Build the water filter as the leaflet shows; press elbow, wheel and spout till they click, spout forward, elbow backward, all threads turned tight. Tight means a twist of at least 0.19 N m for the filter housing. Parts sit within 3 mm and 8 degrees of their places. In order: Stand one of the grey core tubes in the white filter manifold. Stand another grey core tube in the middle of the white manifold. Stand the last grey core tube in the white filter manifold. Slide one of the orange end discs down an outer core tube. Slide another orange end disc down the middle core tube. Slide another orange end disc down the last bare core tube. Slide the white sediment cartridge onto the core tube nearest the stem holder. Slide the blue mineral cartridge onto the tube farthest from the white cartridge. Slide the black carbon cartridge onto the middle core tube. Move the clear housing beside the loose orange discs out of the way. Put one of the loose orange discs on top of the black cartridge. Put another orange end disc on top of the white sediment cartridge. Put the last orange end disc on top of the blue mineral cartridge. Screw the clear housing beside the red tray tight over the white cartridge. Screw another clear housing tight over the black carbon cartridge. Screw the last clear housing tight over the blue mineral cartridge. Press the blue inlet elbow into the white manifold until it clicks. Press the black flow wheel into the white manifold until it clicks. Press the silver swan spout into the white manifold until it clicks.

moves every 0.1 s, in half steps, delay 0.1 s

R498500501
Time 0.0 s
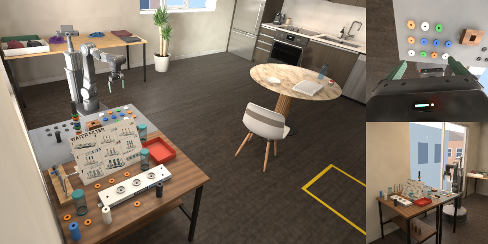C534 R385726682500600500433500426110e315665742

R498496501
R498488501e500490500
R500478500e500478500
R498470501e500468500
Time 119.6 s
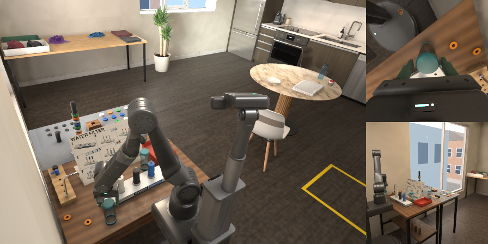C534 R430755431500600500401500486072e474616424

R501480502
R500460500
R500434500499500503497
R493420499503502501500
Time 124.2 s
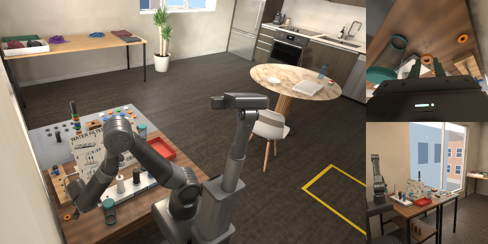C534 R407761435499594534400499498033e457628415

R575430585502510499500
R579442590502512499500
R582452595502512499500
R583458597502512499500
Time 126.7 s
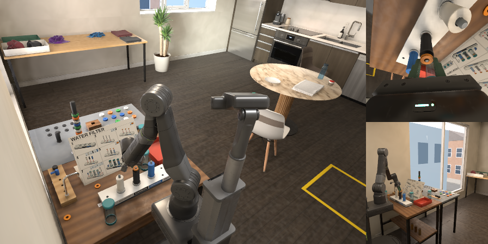C534 R454748489508594534402500521033e485612446

hold
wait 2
R500498500500500500514
hold
hold
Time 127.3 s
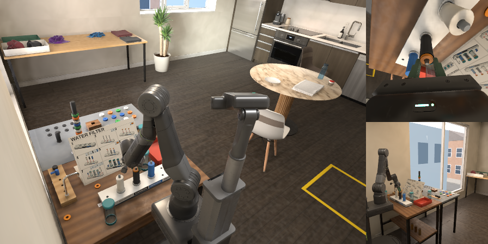C534 R454749489508594534402500521033e483613447

hold
hold
hold
R503492501
R503476501
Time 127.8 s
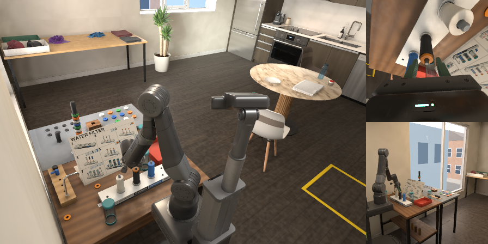C534 R454749489508594534402500521047e483613447

R501448502
R502418499
R493412486500518500503
R477430464502548499500
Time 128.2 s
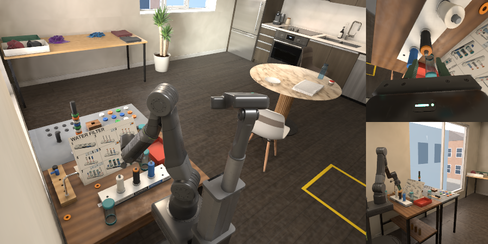C534 R454739489507594534402500521047e494609443

R460460448504572498500
R454490440504584496500
R454510436504588494500
R455524433502586495500
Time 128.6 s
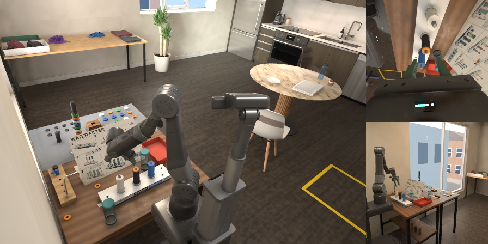C534 R447729480523593529422499563050e493609439

R456530435503584496503
R455534438502582495500
R454534440500582496500
R450534442500582496500
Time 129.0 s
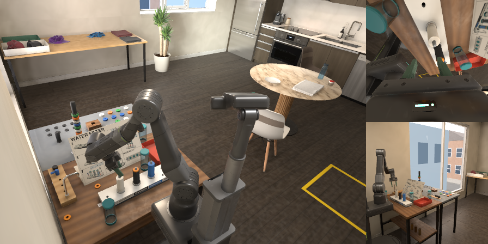C534 R437734466539591511473500596053e476615438

R448534446499580494500
R445534449497580495500
R443534450498582496503
R440534452498582496500
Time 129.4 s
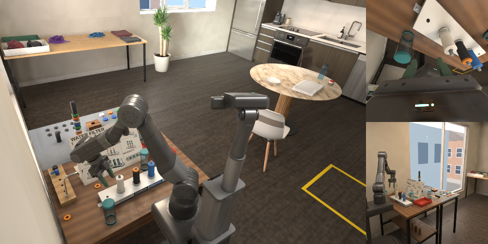C534 R426741453542590486532500595053e463622440

R435534457496580497500
R433534460496580497500
R432532463495582498500
R429532466495582498500
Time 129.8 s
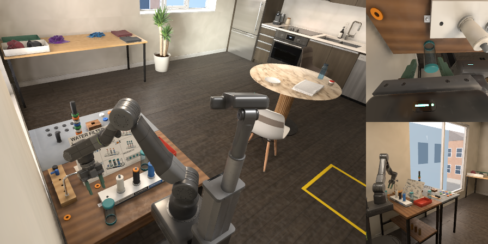C534 R411748444529588463579500561056e455628443

R425534471495580498500
R424534474496580500500
R423536476496580500500
R424536478496580502500
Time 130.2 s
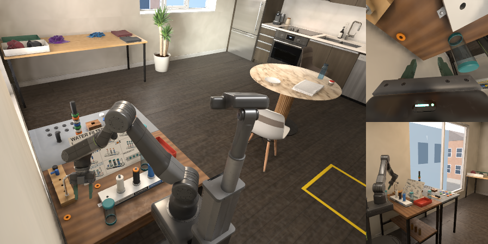C534 R395755437504586450600500507056e450633445

R425542480496578502500
R430548482495576503500
R439556486497566504500
R457560490499548503500
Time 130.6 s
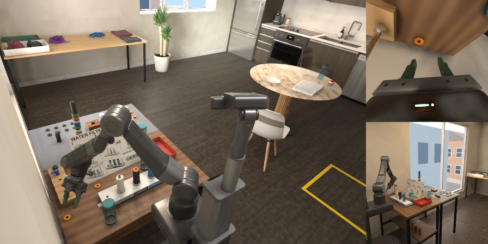C534 R379763432475585453588500453056e445637443

R476554497499530503500
R494540501
R501524502
R503512501
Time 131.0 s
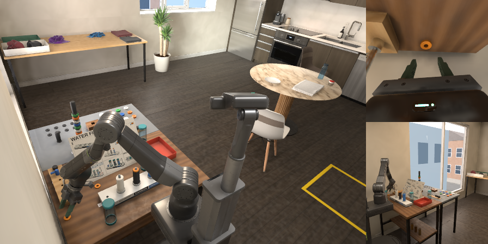C534 R372774431463584460574500433056e439643441

hold
hold
hold
hold
R502510499
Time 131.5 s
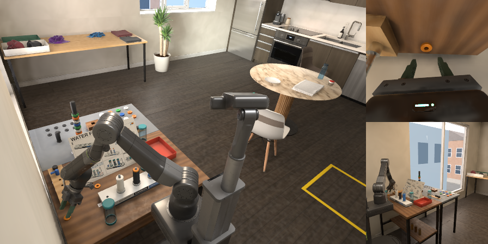C534 R372776431463584460574500433056e438645441

R502522499500500500495
R502534499
R504540498500500500493
R502534499
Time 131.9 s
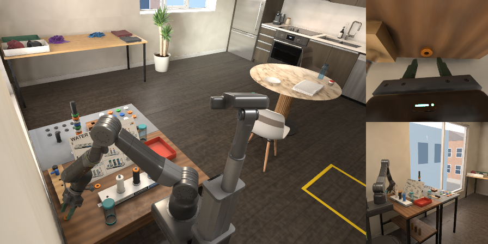C534 R372782431463584460574500433049e436648441

R503522501
R503508501
hold
hold
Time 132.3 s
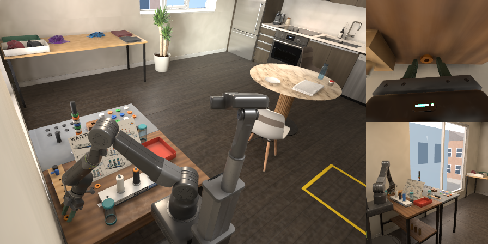C534 R372786431463584460574500433049e433652442

R502500499500500500472
hold
hold
hold
hold
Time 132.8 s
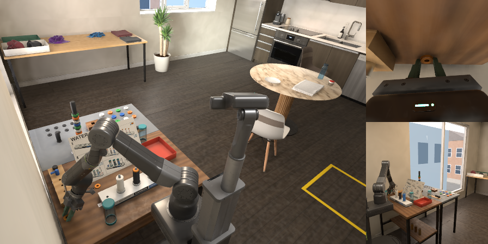C534 R372786431463584460574500433032e433652442

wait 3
R503480501
R505458502
R522430513
R545410527
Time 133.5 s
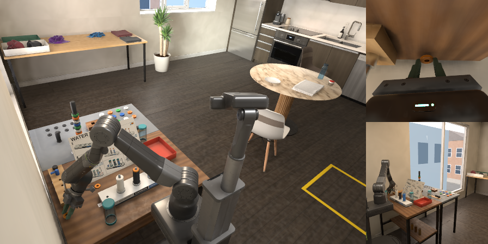C534 R373780431463584460574500433032e435649442

R568404546
R587412557
R597424563
R602432565
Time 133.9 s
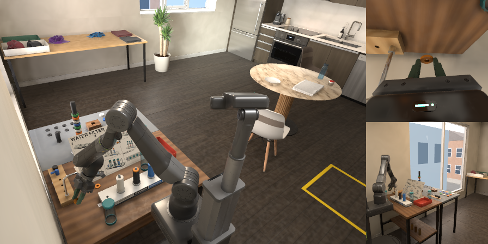C534 R388761441463584460574501433032e451632446

R604436568
R607440569
R608444571
R605446570
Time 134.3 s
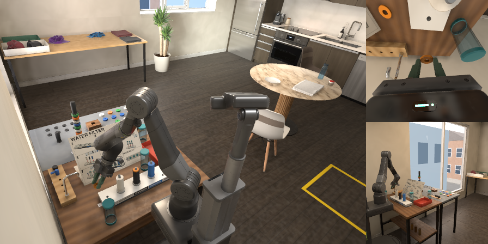C534 R410748456463584460574501433032e471619452

R595454564
R583464552
R560480539
R540494527
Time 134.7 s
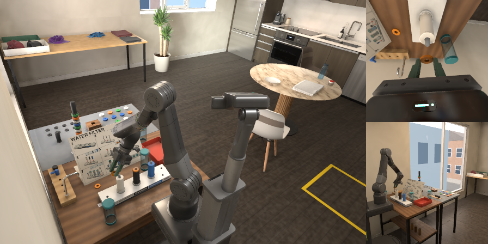C534 R429738469463584460574500433032e488612455

R521510514
R509516504
R502514499
R500506500
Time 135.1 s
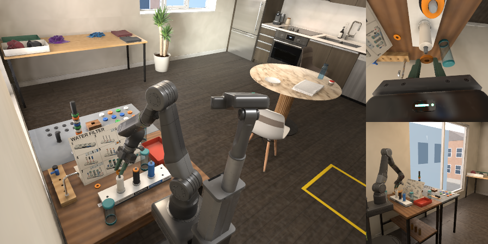C534 R433740471463584460574500433032e489612457

R500502500
hold
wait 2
R502504499
R502510499
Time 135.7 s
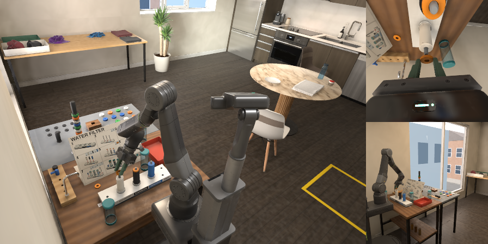C534 R433741471463584460574500433032e488613458

R502522499
R500534500
R500532500
R502522499
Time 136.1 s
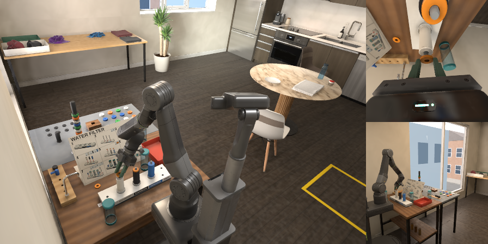C534 R433746471463584460574500433032e485615460

R502510499
hold
hold
hold
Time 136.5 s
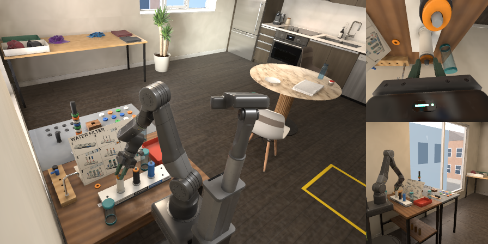C534 R433749471463584460574500433032e482616462

hold
hold
hold
R501500497
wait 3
R503498501500500500515
hold
hold
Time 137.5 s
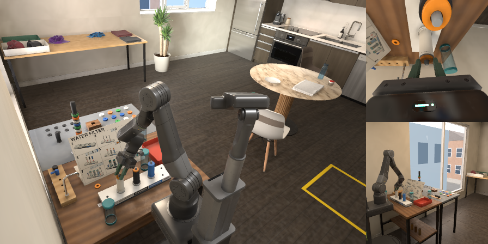C534 R433749471463584460574500433032e482616462

hold
hold
hold
R502490499
